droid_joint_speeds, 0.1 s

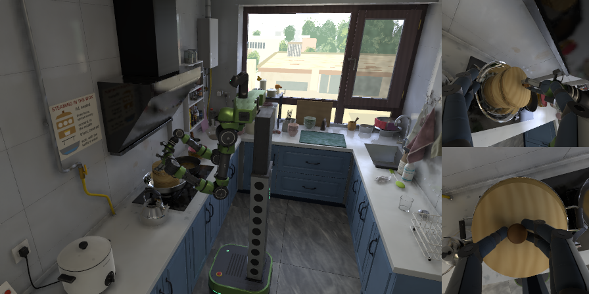R joints -20 23 108 26 -91 120, 618 -4 497, 39 -4 -92, -15 -99 -2, 20, tips 0 -19 145, 12 18 145, -12 19 146. L joints 24 0 128 91 -79 93, 547 195 598, 74 -51 -43, -7 -70 71, 120, tips 0 69 146, 12 -68 147, -12 -68 147. Torso joints 716. Base. Camera -325 1821 1437, 25 -89 -38, -96 -27 0

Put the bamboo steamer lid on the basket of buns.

[0.00, -0.04, -0.05, 0.00, 0.08, -0.04, 0.96, 0.000, 0.000, 0.000, 0.000, 0.000, 0.000, 0.000, 0.000, 0.000, 0.00, 0.00, 0.00, 0.00, 0.00, 0.00, 0.05, 0.000, 0.000, 0.000, 0.000, 0.000, 0.000, 0.000, 0.000, 0.000, 0.000, 0.000, 0.000, 0.00]
